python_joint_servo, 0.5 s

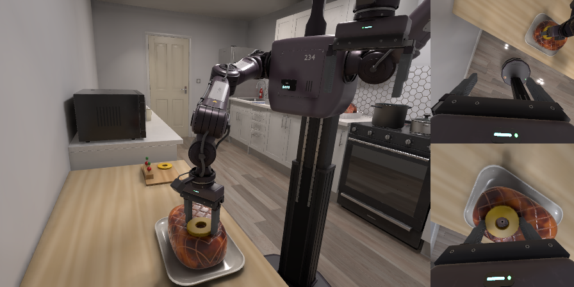R joints 79 -10 -113 31 -70 11 122, 584 2 103, 0 0 -100, 23 -97 0, 74. L joints -16 140 33 110 -78 47 138, 427 283 478, 0 0 -100, 0 -100 0, 110. Torso joints 845. Base. Camera 966 433 490, -68 -69 -27, -72 69 3
right.servo_j([1.377, -0.180, -1.968, 0.548, -1.213, 0.198, 2.137])
right.gripper.move(0.074)
left.servo_j([-0.274, 2.437, 0.580, 1.926, -1.353, 0.813, 2.404])
left.gripper.move(0.110)
torso.move(0.845)
base.move(0.000, 0.000, 0.000)

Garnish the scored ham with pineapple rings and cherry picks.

right.servo_j([1.376, -0.182, -1.970, 0.544, -1.215, 0.199, 2.136])
right.gripper.move(0.091)
